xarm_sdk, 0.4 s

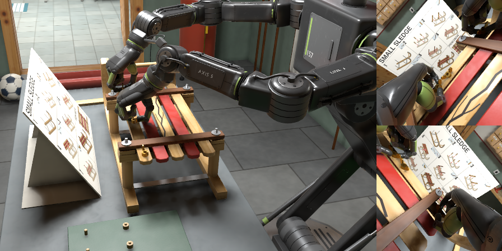R 652 -179 141, 0 -1 -100, 93 36 0, 4, tips 18 33 107, 18 59 108, 7 45 63, -10 42 56, -22 42 51. L 649 25 142, 0 -1 -100, -94 34 0, 4, tips 18 -33 106, 18 -59 109, 7 -45 65, -10 -42 58, -21 -41 53. Base. Camera 791 1019 703, -25 -83 -49, -96 26 4
right.set_servo_cartesian([652.2, -179.2, 140.7, -179.8, 0.5, 111.0])
right.set_gripper_position(39)
right.move_thumb(17.6, 32.7, 106.7)
right.move_index(18.2, 58.8, 108.4)
right.move_middle(6.7, 45.2, 62.6)
right.move_ring(-10.1, 42.3, 56.1)
right.move_little(-21.9, 41.7, 50.6)
left.set_servo_cartesian([648.9, 25.1, 141.6, 179.9, -0.4, -109.9])
left.set_gripper_position(36)
left.move_thumb(17.9, -32.8, 106.4)
left.move_index(18.3, -59.0, 108.9)
left.move_middle(6.6, -44.7, 65.5)
left.move_ring(-9.8, -41.9, 58.3)
left.move_little(-21.3, -41.1, 53.0)
base.move(0.0, 0.0, 0.0)

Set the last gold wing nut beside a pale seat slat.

right.set_servo_cartesian([652.6, -180.0, 138.5, -179.6, 0.6, 111.0])
right.set_gripper_position(171)
right.move_thumb(17.6, 23.4, 107.8)
right.move_index(17.0, 70.0, 107.5)
right.move_middle(6.7, 44.2, 68.6)
right.move_ring(-10.1, 40.2, 60.8)
right.move_little(-21.5, 40.1, 55.2)
left.set_servo_cartesian([649.1, 25.3, 140.2, 179.8, -0.4, -109.9])
left.set_gripper_position(143)
left.move_thumb(17.3, -24.5, 106.6)
left.move_index(17.4, -70.0, 107.1)
left.move_middle(6.6, -44.0, 70.7)
left.move_ring(-9.8, -39.3, 61.8)
left.move_little(-21.3, -39.0, 56.0)
base.move(0.1, 0.0, 0.0)
